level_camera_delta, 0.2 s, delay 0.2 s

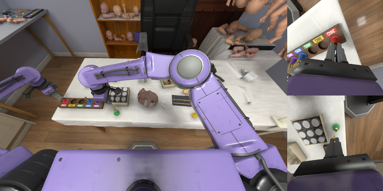R -199 482 259, 0 100 0, -1 0 -100, 4. L -579 562 341, 0 100 0, -76 0 65, 10. Base. Head 0 58. Camera 652, 0 85 53, 100 0 0

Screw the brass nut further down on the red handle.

R501505500500500500496 L499505499499500500490 B500500500 E500499
